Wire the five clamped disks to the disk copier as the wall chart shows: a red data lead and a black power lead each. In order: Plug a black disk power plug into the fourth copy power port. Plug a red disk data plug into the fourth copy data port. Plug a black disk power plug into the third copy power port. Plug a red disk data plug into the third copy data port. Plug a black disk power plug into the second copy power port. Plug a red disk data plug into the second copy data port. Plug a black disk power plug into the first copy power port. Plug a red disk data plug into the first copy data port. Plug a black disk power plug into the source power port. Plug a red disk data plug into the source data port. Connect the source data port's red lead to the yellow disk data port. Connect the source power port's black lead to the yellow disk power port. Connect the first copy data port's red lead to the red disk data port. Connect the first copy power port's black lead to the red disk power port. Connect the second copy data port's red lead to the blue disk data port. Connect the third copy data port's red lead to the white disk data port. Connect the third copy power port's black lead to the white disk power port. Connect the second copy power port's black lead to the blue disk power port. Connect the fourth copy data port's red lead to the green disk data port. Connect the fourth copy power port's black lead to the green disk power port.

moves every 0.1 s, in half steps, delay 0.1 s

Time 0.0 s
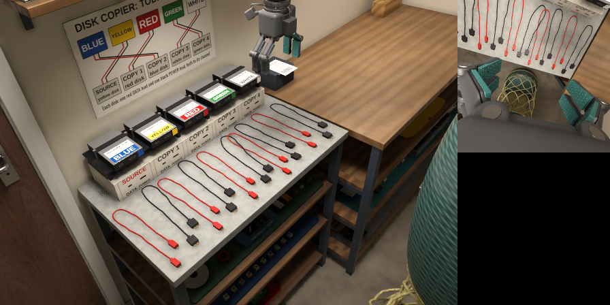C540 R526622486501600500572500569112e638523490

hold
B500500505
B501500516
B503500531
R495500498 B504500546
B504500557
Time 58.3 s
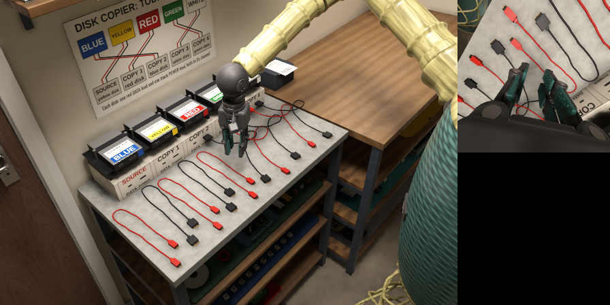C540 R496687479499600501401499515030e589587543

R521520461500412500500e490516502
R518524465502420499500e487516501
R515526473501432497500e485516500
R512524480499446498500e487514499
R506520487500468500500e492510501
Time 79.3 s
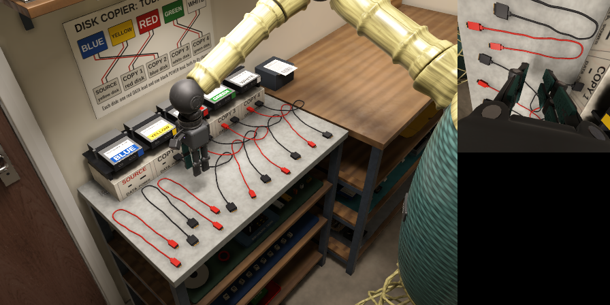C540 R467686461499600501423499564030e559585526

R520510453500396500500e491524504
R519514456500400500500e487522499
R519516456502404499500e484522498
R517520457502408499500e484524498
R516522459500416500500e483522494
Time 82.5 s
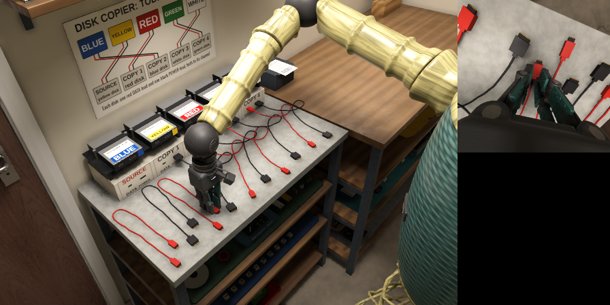C540 R474705443500600500430500428014e550600524

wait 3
R500498500
R500492500
R500482500
R498474501500504500500
R493466505500522500500e507486502
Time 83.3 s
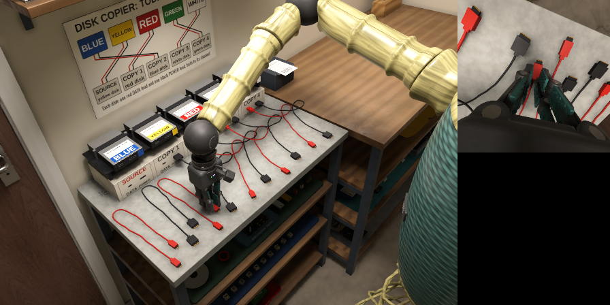C540 R474702443500600500429500429014e550598524

R491460510499544498500e510482503
R487460516499564498500e512476502
R482464520500580500500e510472498
R479470523500590500500e507472495
R477476529499596498500e504476494
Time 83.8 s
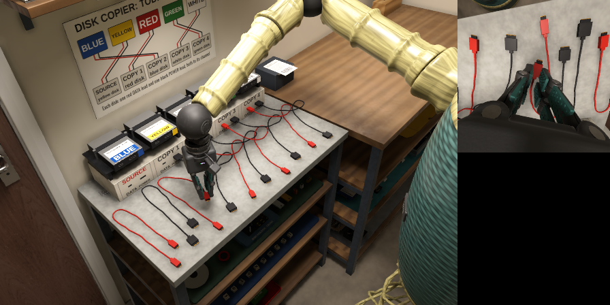C540 R470692448500600500401500486014e553592524

R474482532499600498500e504478494
R472488533500602500500e501478491
R472492533500604500500e498480490
R470496533500604500500e496482489
R470500533500604500500e495480487
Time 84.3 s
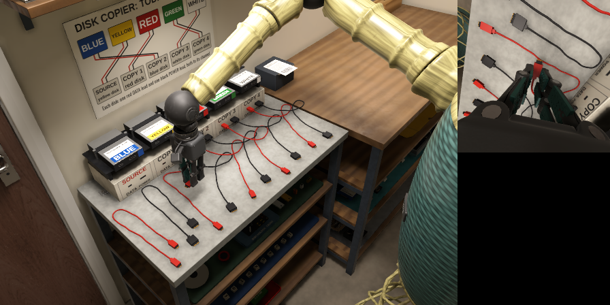C540 R462689457500600500434500575014e553586522

R472504533500602500500e492484486
R472506533500602500500e490486485
R472508533500600500500e490488485
R472512533500596500500e487490484
R471514531500592500500e487492484
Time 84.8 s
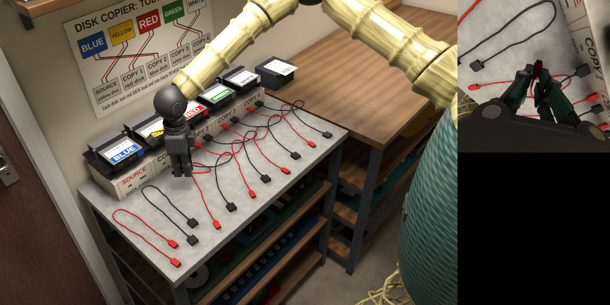C540 R454691466500600500525500597014e550583518

R471514531500584500500e485496484
R474516527500572500500e485498484
R477516524500546500500
R482514520501520502500
R487512516
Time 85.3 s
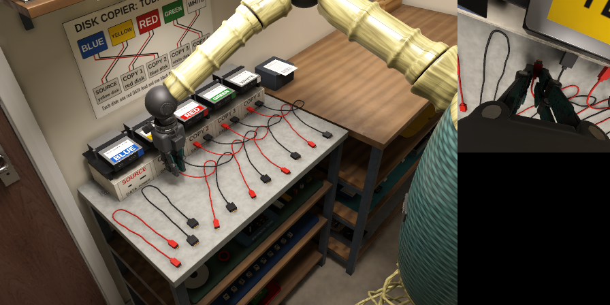C540 R447695474500600500571500570014e547583514

R489510511
R494506507
R497502503500500500500
R498500501
hold
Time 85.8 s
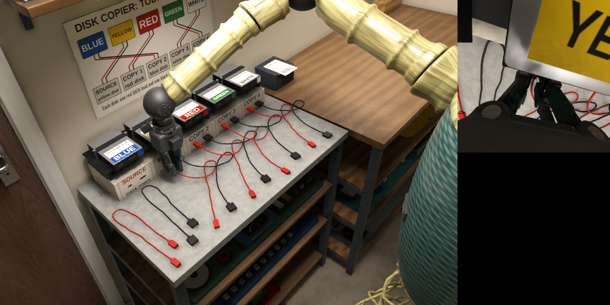C540 R445697476500600500572500570014e546585514

hold
hold
R500498500
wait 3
R497500503501502497500
R495500504503504497500
R493502505
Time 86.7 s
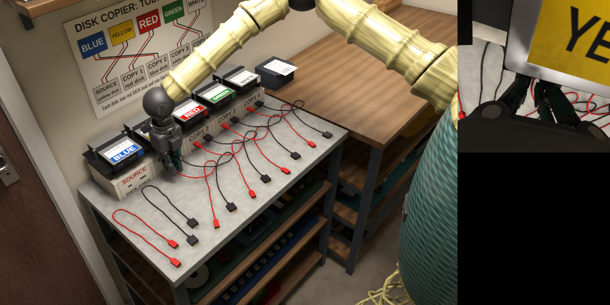C540 R445697476501600501572499569014e545585513

R492500507
R491498510
R491500510
R489500511
R486500514
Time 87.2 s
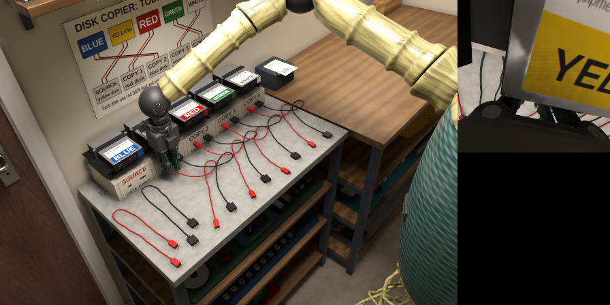C540 R443697478502600501573498568014e544586513

R488500513e500510504
Re502506506
R497500503
R500500500
R502500499
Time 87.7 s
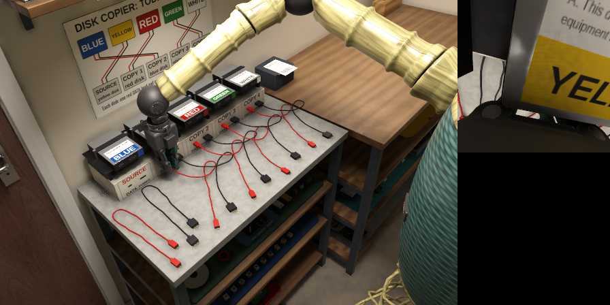C540 R442697478502600501573498569014e544587513

hold
hold
R500500500500500500510
hold
hold
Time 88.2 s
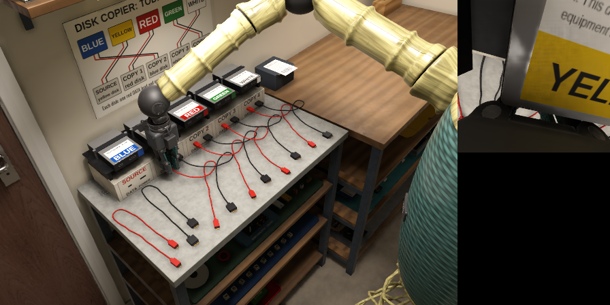C540 R442697479501600501573499569024e544587513

hold
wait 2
R502496499
R501492497
R505482496
R507472491500500500515
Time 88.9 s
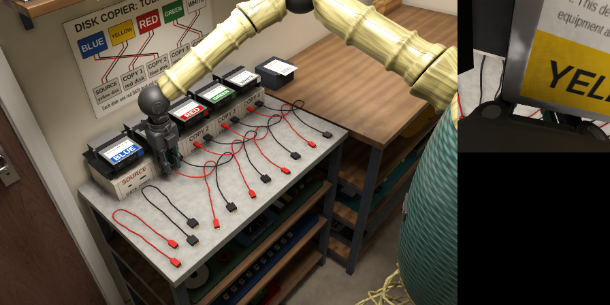C540 R443696478501600501573499569024e545585513

R511466485
R516464476500494500500
R521470466500466500500e514488507
R521474461500436500500e514500514
R522482459500420500500e509504512
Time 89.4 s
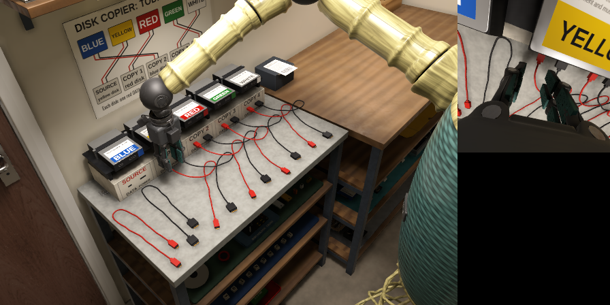C540 R447687472500600501559499581039e548581514

R521488455500414500500e506508510
R520494453500410500500e502516510
R518496452500404500500e498516507
R518498452500402500500e495516504
R518502452500400500500e496520506
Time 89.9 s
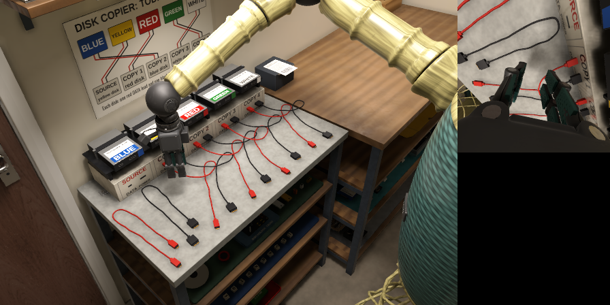C540 R453685460499600501476499597039e549584517

R515504451500398500500e493524505
R513506452500398500500e490524502
R513510452500398500500e487524499
R511510452500400500500e483524494
R511512452500404500500e483524494
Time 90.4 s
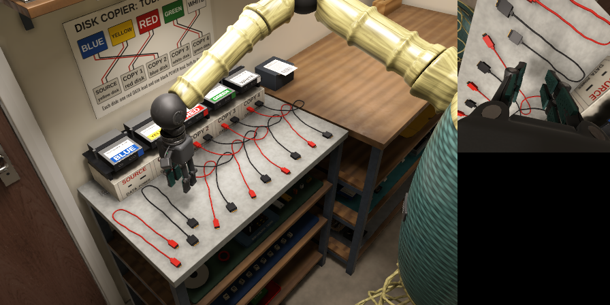C540 R457686446499600500406499534039e546590517

R511516452500406500500e482526492
R508520456500412500500e478528489
R506524461500420500500e482528492
R505524468501432502500e484524493
R505526474500446500500e484524491
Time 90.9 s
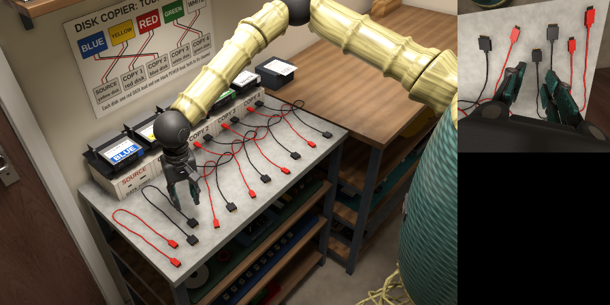C540 R459692435500600500412500452039e540597514

R502522484500470500500
R502518493500488500500
R501512497500496500500
R499506498
R499504498
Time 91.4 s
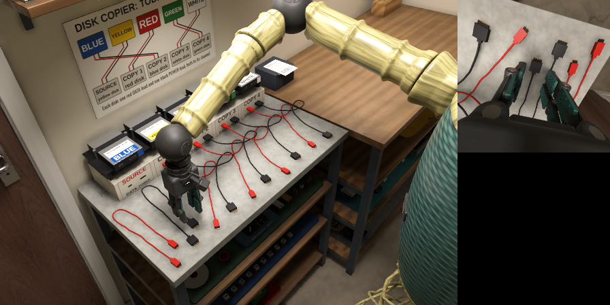C540 R459697432500600500424500435039e538600513

hold
hold
hold
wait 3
R498512505500500500496
R497524508
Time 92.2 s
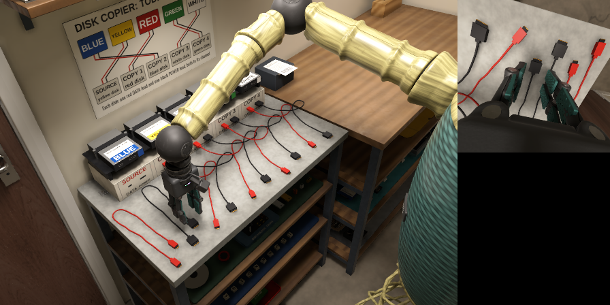C540 R459698432500600500424500435039e538600513

R498528505
R499526503e496518501
R500520500e496516501
R500514500e498510501
hold
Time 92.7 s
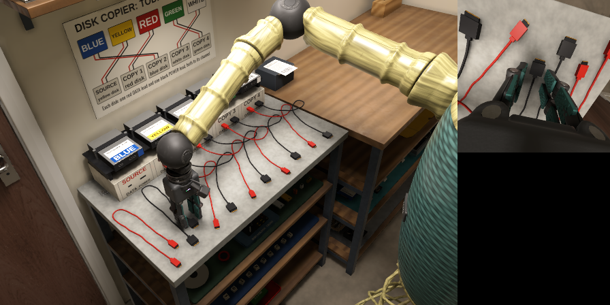C540 R459704433500600500424500435035e537604513

R501502497
R499500498500500500465
hold
R500500500
hold
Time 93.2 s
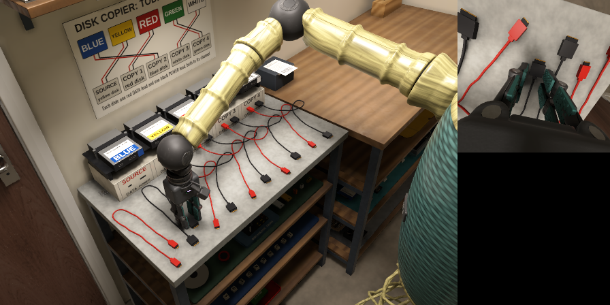C540 R459705433500600500424500435023e537604513

hold
hold
R500496500
R500492500
R500484500
R498476501500502500500
